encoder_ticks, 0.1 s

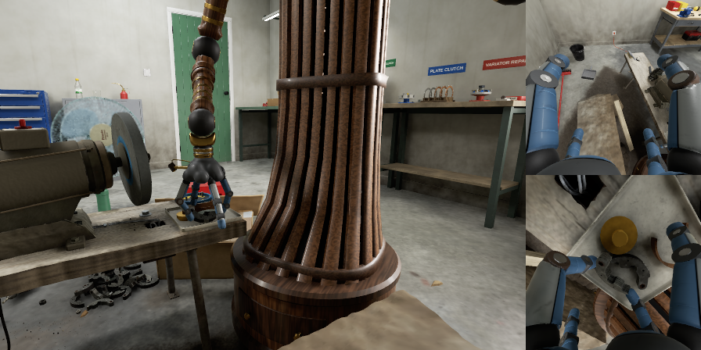R joints -72 -32 26 85 16 -57 -113, 282 -246 33, 0 0 -100, -89 45 0, 80, tips 0 -50 179, 123 0 174, 0 49 179, -122 0 174. L joints 80 31 -74 134 57 -75 129, 642 195 725, 66 -56 -50, -13 -74 66, 195, tips 0 110 179, 110 0 179, 0 -110 179, -110 0 179. Torso joints 416. Base. Camera 941 379 348, -83 -52 -21, -53 85 -1
1231,1684,2343,3014,2232,1399,765,80,0,-50,179,123,0,174,0,49,179,-122,0,174,2960,2399,1201,3570,2699,1195,3510,195,0,110,179,110,0,179,0,-110,179,-110,0,179,416,0,0,2048

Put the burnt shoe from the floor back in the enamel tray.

1230,1685,2343,3007,2231,1404,764,65,0,-46,177,124,0,172,0,44,178,-125,0,173,2960,2399,1202,3570,2699,1195,3510,195,0,110,179,110,0,179,0,-110,179,-110,0,179,416,0,0,2048
